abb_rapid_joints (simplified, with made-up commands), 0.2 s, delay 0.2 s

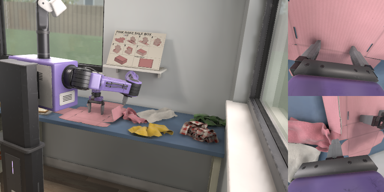R joints 74 36 104 73 -63 -95 52, 608 -169 107, 4 27 -96, -20 95 26, 0. L joints 73 15 88 72 -75 -95 97, 540 32 15, 0 0 -100, -19 98 0, 94. Torso joints 757. Base. Camera -895 -1071 629, 87 43 -25, 46 -89 7
T_ROB_R: MoveAbsJ [74.2,36.3,103.7,73.0,-63.0,-95.0,51.6], v10, fine, tool0;
T_ROB_R: g_MoveTo 0.0;
T_ROB_L: MoveAbsJ [73.3,15.4,88.4,71.9,-74.9,-95.2,97.5], v10, fine, tool0;
T_ROB_L: g_MoveTo 94.0;
Set_torso [756.8];
Set_base [0.0,0.0,0.0];

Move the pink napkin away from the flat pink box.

T_ROB_R: MoveAbsJ [78.7,30.6,95.6,81.0,-69.4,-101.6,72.6], v200, fine, tool0;
T_ROB_R: g_MoveTo 0.2;
T_ROB_L: MoveAbsJ [72.0,14.4,88.0,69.8,-76.1,-93.8,96.0], v50, fine, tool0;
